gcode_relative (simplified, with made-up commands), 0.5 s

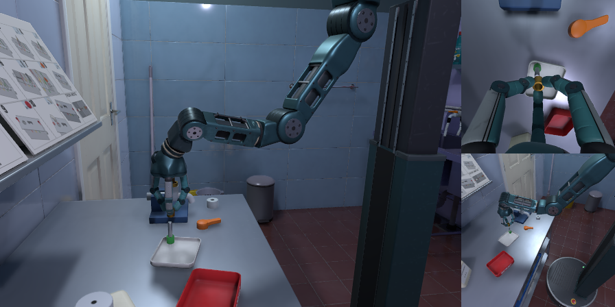R 576 138 110, 0 0 -100, -91 41 0, 15, tips 0 -16 152, 14 8 153, -14 8 152. Base. Camera 438 945 458, -3 -97 -24, -100 2 1

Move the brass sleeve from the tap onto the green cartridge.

G91 G1 X1.9 Y0.1 Z-19.4 A0.0 B0.0 C0.0 S0.7
